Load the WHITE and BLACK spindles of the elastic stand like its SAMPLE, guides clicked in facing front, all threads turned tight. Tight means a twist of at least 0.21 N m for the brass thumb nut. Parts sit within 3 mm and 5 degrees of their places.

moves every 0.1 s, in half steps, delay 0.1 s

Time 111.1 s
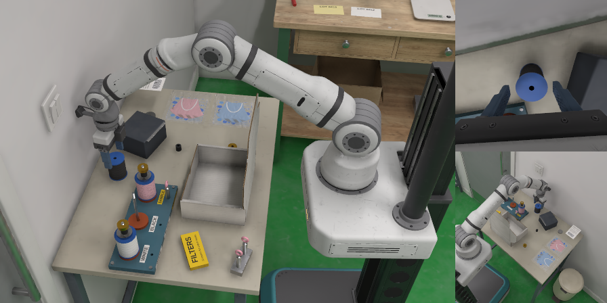C544 R409778530499600500526500597072e487671514

R500510500
R500512500
R500512500
R500512500
R500510500
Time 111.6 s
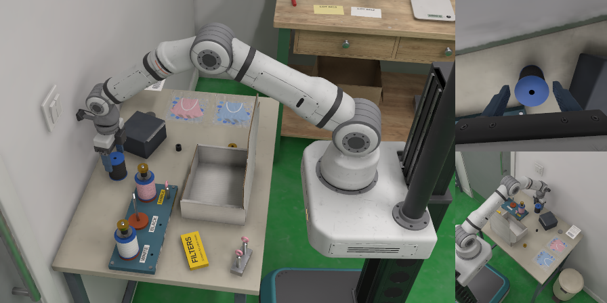C544 R409781530499600500526500597072e486672514

R500510502
hold
hold
hold
R502498498500500500472
hold
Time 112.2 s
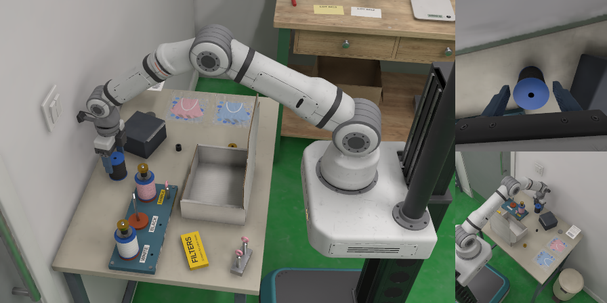C544 R409783530499600500526500597072e486674514

hold
hold
hold
hold
R500498500
R502480498
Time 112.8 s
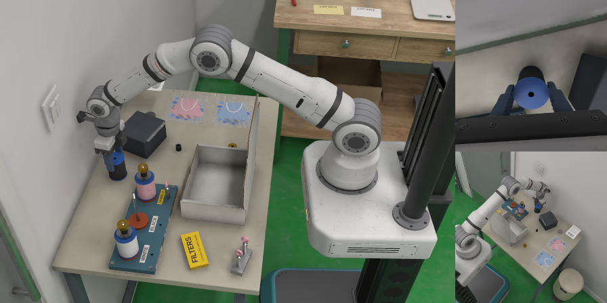C544 R409783530499600500526500597054e486673514

R503456492
R508422469500502500500
R514398442500506500500
R519386419500508500500
R525388404500510500500
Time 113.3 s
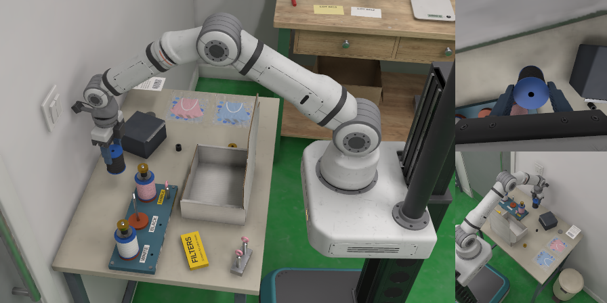C544 R411766522499600500529500596054e490664510

R532398395500512498500
R540412390500510498500
R546436395500508500500
R548460405500506500500
R541482428
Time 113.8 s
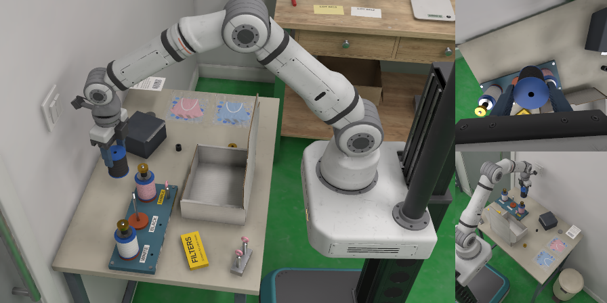C544 R421745496499600501537500593054e503646497

R528496452498502498500
R513504478
R503502494500502500500
hold
R502498500500500500500
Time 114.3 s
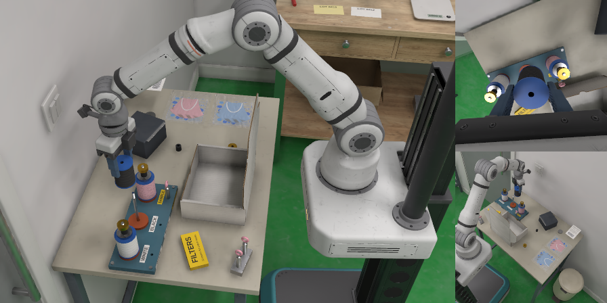C544 R426744487500600500538500592054e508642492

hold
hold
hold
R512502482
R524504465
R527508460
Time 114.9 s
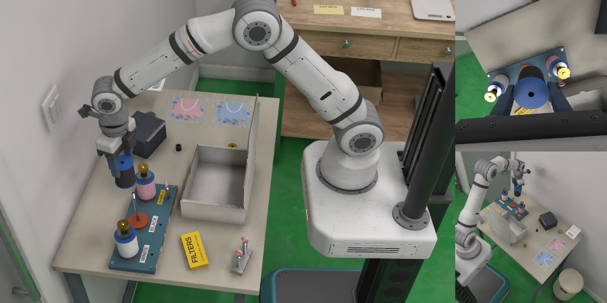C544 R426744486500600500538500592054e508641491

R522512471
R510514487
R503512496
R500508498
R500508500
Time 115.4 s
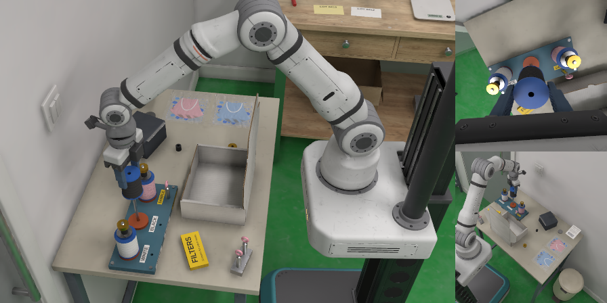C544 R431747480500600500538500592054e510640489

R502510500
R502510500
R500506500
hold
hold
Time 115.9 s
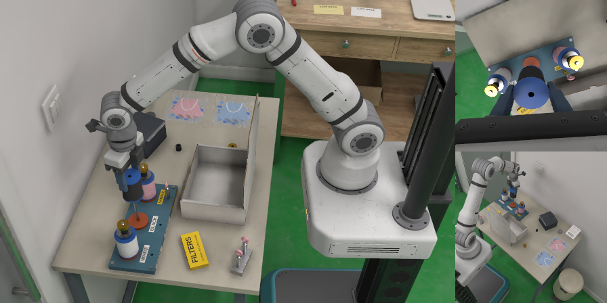C544 R431749480500600500538500592054e509641488

hold
R502516500
R502536500
R502556500
R500562500
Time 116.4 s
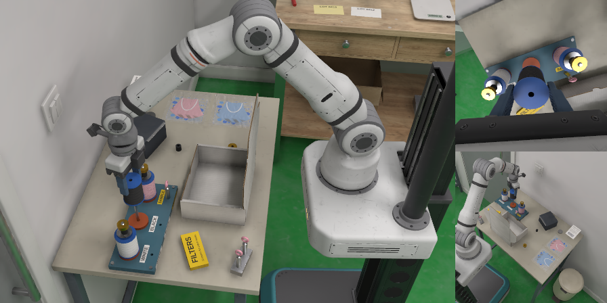C544 R431754480500600500538500592054e508642488

R500566502
R500566502
R500564500
R502558500
R502544500
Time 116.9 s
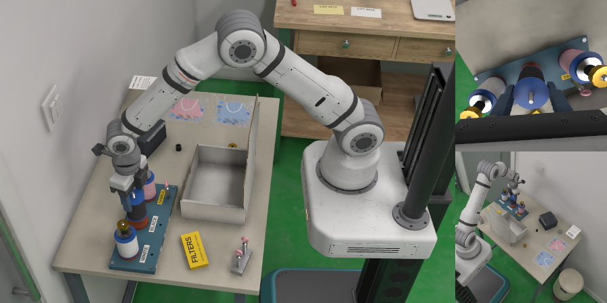C544 R431771480500600500538500592054e500649488

R502530500500500500512
R500514500
R500506500
hold
hold
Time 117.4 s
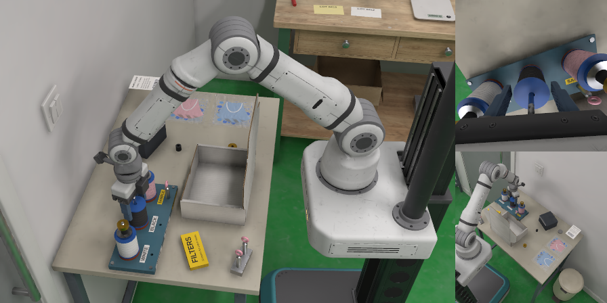C544 R431777480500600500538500592066e497653487

hold
R500480500
R498464502500500500489
R485456508500500502500
R471464522503498504500
R448460547503496506500
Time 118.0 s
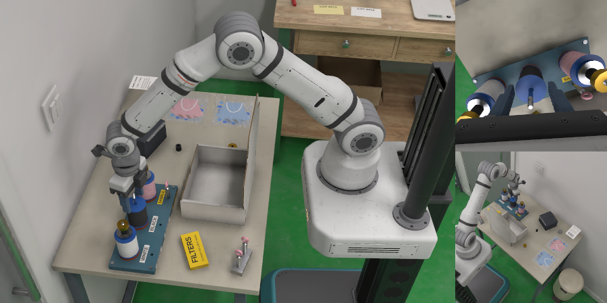C544 R429770481499600500538500592055e499651488

R437456573503496508500
R452462605503496508500
R479476626503498508500
R506488638503500508500
R525494642
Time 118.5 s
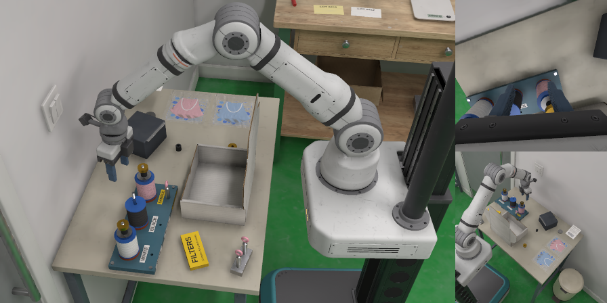C544 R419762504493600503535500594055e499651498

R539502640503502504500
R545508637503504504500
R548510635503504504500
R549510637503504504500
R547510637503506504500
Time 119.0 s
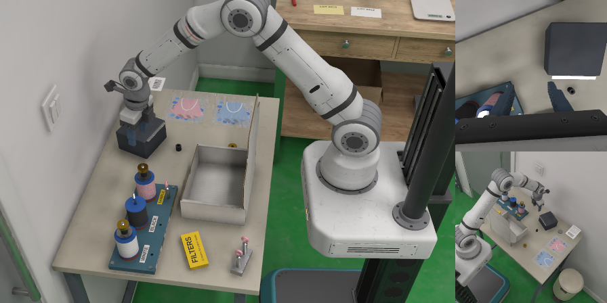C544 R428763540489599504538500593055e504648515

R549514637
R546518635502504502500
R542522636503504504500
R536532632503504504500
R525544624503504504500
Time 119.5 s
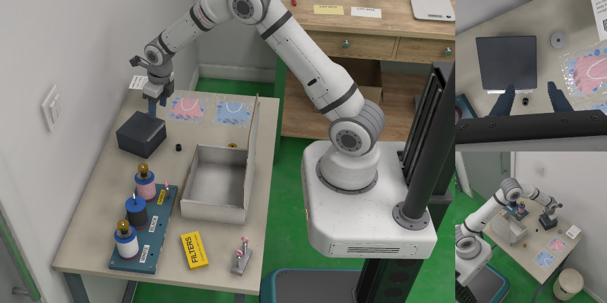C544 R439767575487599506541500591055e509651533

R497566599
R470582575503500504500
R444582548502496502500
R434566531502494502500
R442544518502494502500
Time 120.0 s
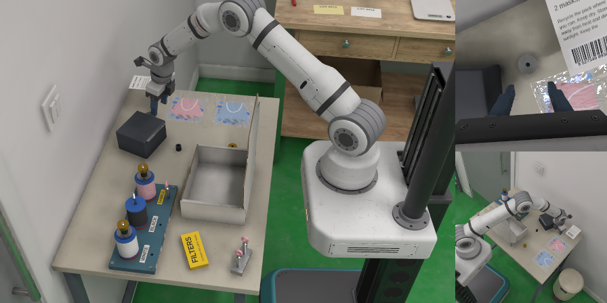C544 R434785596485599507541500591055e504668548

R459526510
R478510505500498502500
hold
hold
hold
hold
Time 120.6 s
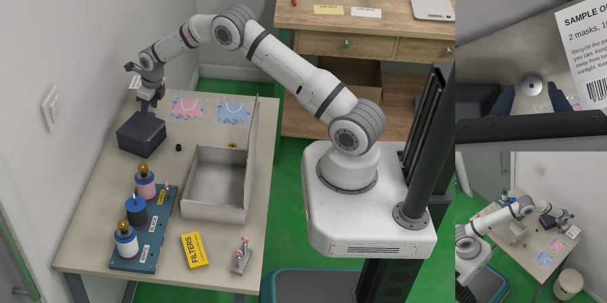C544 R426790598484598507538500592055e499679550

hold
R500504500
R500508500
R500512500
R498512502
R498512502
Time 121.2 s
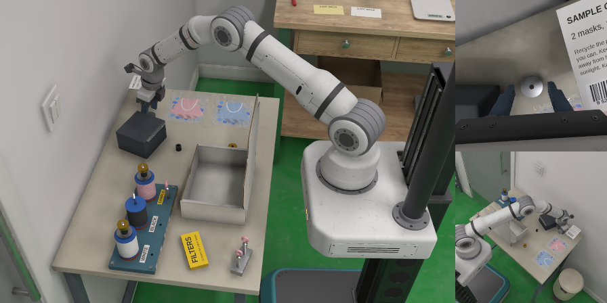C544 R426792598484598507538500592055e498680550

R498512502
R498512500
hold
hold
hold
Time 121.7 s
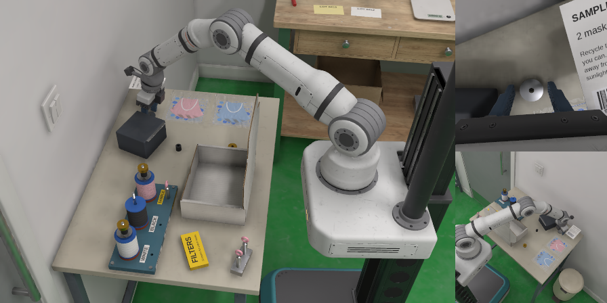C544 R426794598484598507538500592055e498683550

hold
R500500500500500500474
hold
hold
hold
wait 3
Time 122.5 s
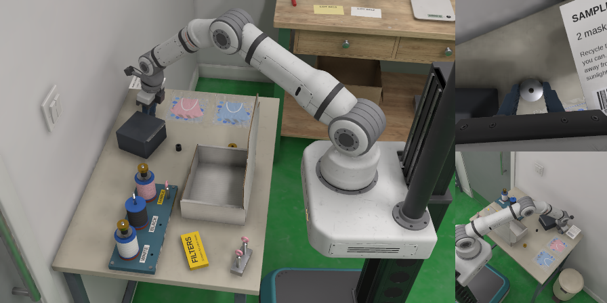C544 R426794598484598507538500592038e497683550

R504486499
R508468497
R523438489
R543416474
R557400456
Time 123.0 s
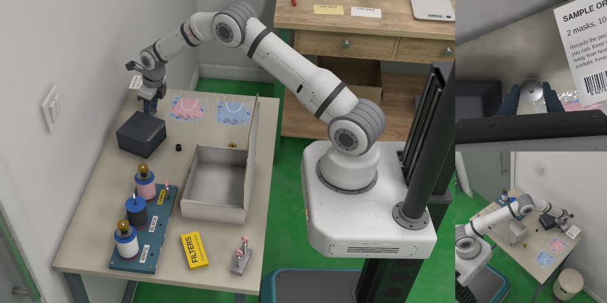C544 R429786597484598507538500592038e499677549

R561396439500498500500
R552402422500496498500
R542408408500496498500
R526420392500496498500
R512432379500496498500
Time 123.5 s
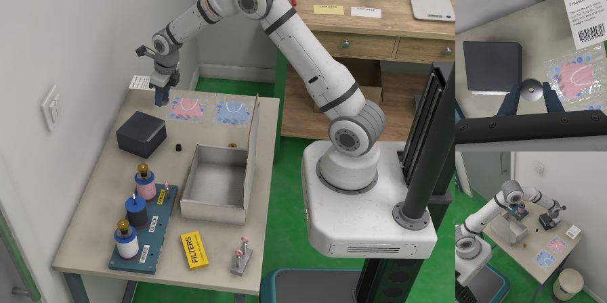C544 R442762579483598507537500593038e512650537

R497448371500494498500
R484462369498494500500
R476474366498494500500
R470482365498494500500
R466490365
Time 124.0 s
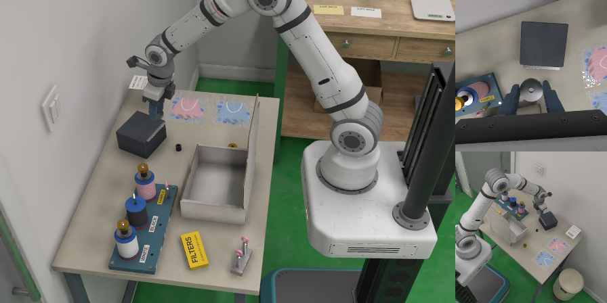C544 R440751546483598506532499595038e518637518

R464496366500496500500
R466500365500494500500
R466502365
R470504367498496500500
R472506369498496500500
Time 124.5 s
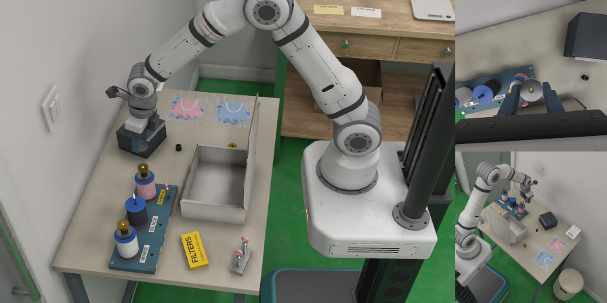C544 R431751512483598506529499596038e515636503

R480508382
R488510399500496500500
R494508426
R499506450
R501504474
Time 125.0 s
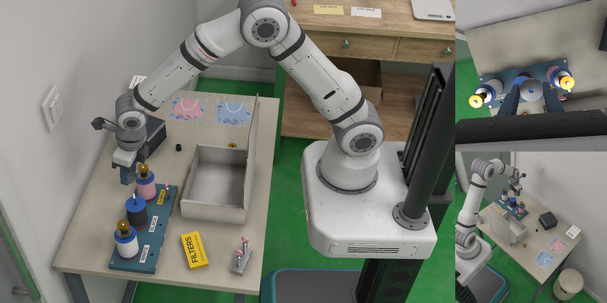C544 R428753486483598505526499597038e512639490

hold
hold
hold
hold
R506506487
R513514476
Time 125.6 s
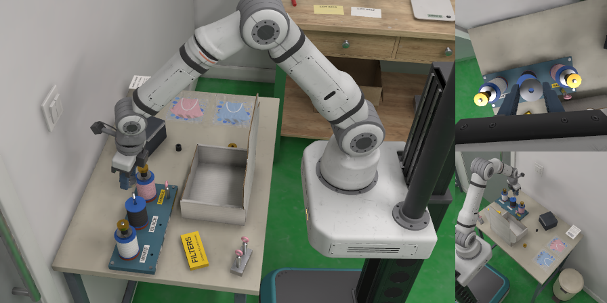C544 R428753484483598505526500597038e511639489

R513522478
R507524489
R502518498
R500512500
R502508500
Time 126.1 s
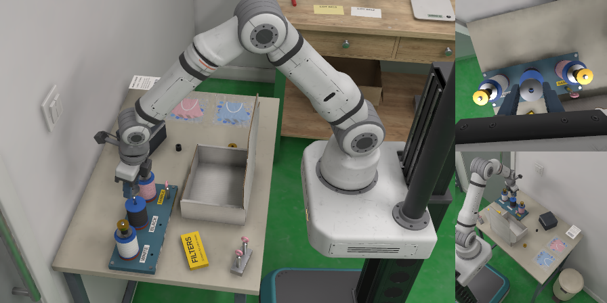C544 R430758480483598505526500597038e510640487

R502508500
R500510500
R500510500
R500506500
hold
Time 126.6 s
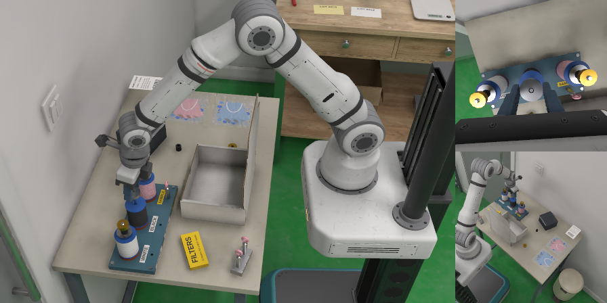C544 R430761480483598505526500597038e509641487

hold
R500512500
R500526500
R502538500
R502540500
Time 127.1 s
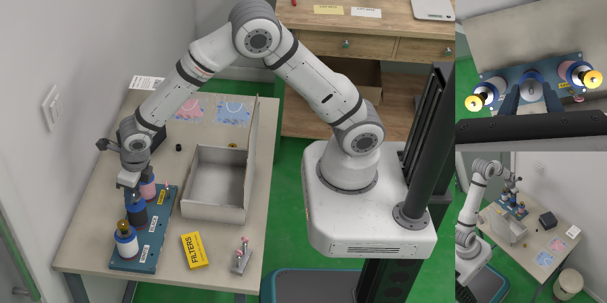C544 R430764480483598505526500597038e507643486

R502534500
R500522500500500500512
R500510500
hold
hold
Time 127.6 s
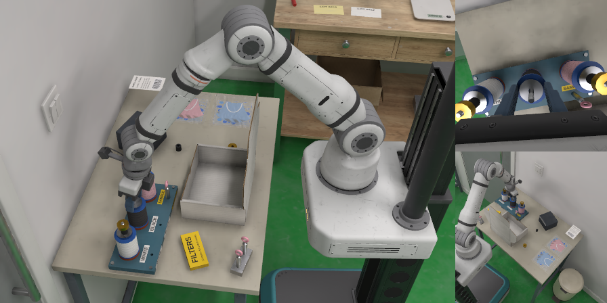C544 R430771480483598505526500597049e504646486

hold
hold
R506488499500500498500
R514478498500498498484
R536472497497496496500
R557476504497492492500
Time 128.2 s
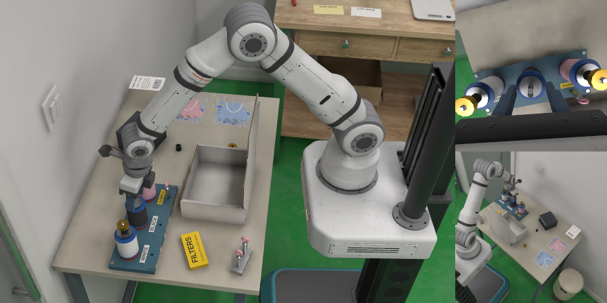C544 R432768480484599505525500597046e505645486

R567482535497494490500
R564492570499494490500
R553502608499498490500
R540512630499500492500
R529522639499504494500
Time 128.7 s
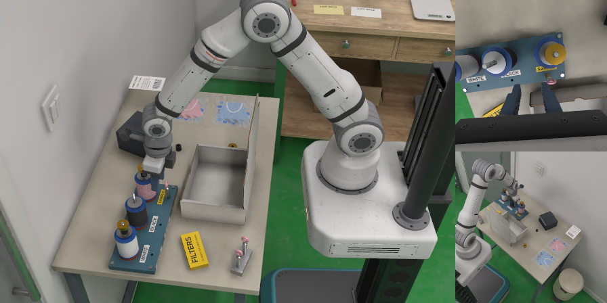C544 R447766496491600502521500598034e513638493

R523530640499504494500
R521540639499504494500
R518548637499504494500
R516554635499504494500
R513556629
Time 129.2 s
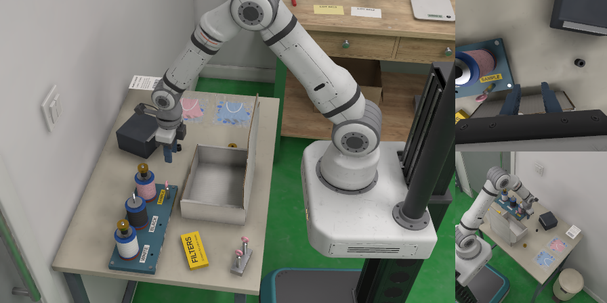C544 R452775531496600501524500597034e509642513

R513554615499502496500
R511548595499502496500
R507536568
R504522544502502500500
R501508520502502500500
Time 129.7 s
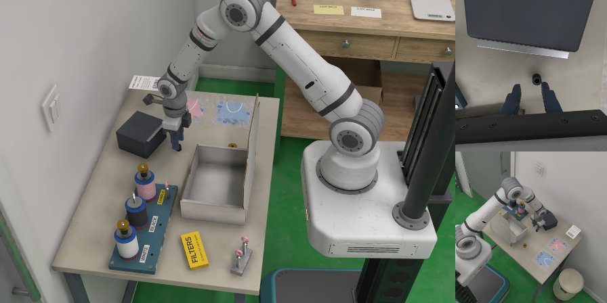C544 R454787556500600499526501597034e505654530

R501502506
hold
hold
hold
R500502500
R498506500
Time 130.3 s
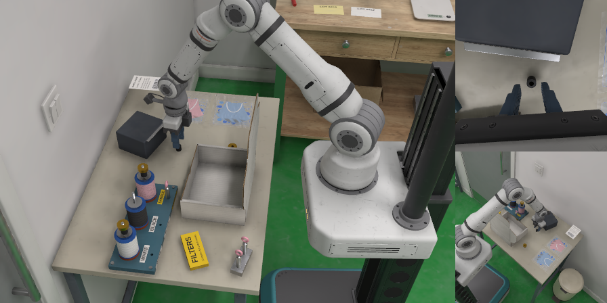C544 R454788557500600500526500596034e504655532

R498510502
R498512502
R498512502
R500512500
R500512500
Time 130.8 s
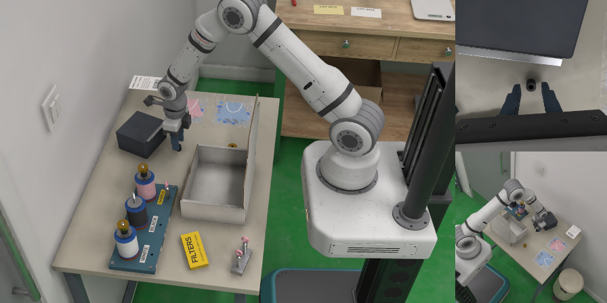C544 R454790558500600500526500596034e503657532

R500512500
R500512500
R500512500
R500510500
R500506500
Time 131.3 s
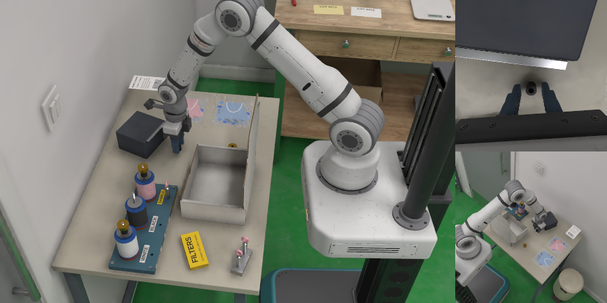C544 R454794557500600500526500596034e502659533

hold
hold
R500500500500500500474
hold
hold
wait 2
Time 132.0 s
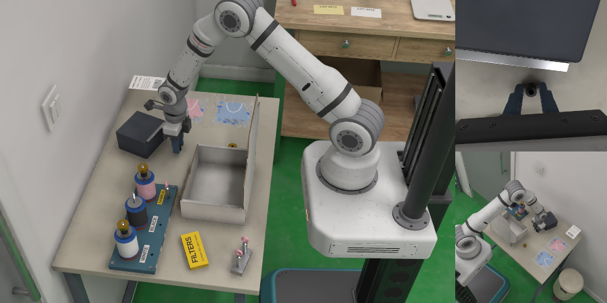C544 R454794558500600500526500596023e501660533

hold
hold
R500488498
R499470494500498500500
R495444478500496500500
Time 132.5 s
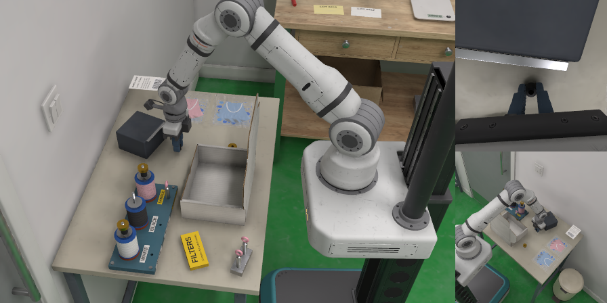C544 R453793557500600500526500596017e501659533

R488422455500492500500
R480412428500488500500
R476410412500486500500
R475414400500484500500
R474418397500482500500
